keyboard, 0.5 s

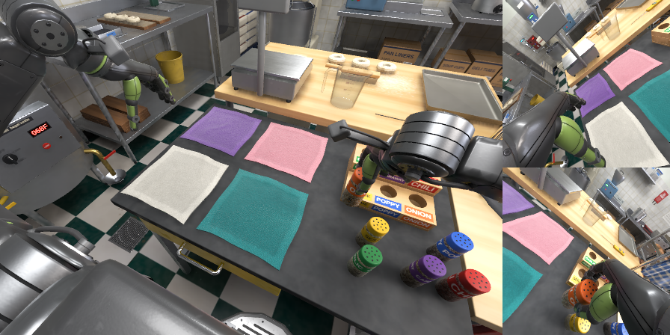R 244 367 291, 0 100 0, 43 0 90, 37, tips 16 19 124, 24 71 125, 6 71 125, -10 43 56, -22 42 51. L -223 277 420, 0 100 0, -42 0 -91, 96, tips 15 12 123, 21 -106 124, 4 -106 125, -13 -107 122, -28 -104 102. Base. Head 25 48. Camera 1404, 0 74 67, 100 0 0

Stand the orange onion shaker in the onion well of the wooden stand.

R> d93 w18 x15
